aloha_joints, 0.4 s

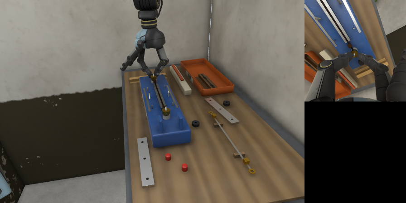R joints 13 43 32 95 -28 51 -81, 752 118 119, 0 0 -100, -36 93 0, 11, tips 0 -18 175, 30 124 157, 0 16 178, -30 124 157. Torso joints 497. Camera 194 -493 455, 57 65 -50, 72 -69 -7
[0.223, 0.757, 0.561, 1.653, -0.488, 0.884, -1.407, 0.07, 0.000, -0.018, 0.175, 0.030, 0.124, 0.157, 0.000, 0.016, 0.178, -0.030, 0.124, 0.157, 0.497]

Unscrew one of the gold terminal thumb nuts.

[0.094, 0.713, 0.368, 1.652, -0.318, 0.841, -0.747, 0.08, 0.000, -0.019, 0.176, 0.030, 0.125, 0.157, 0.000, 0.016, 0.178, -0.030, 0.124, 0.157, 0.497]
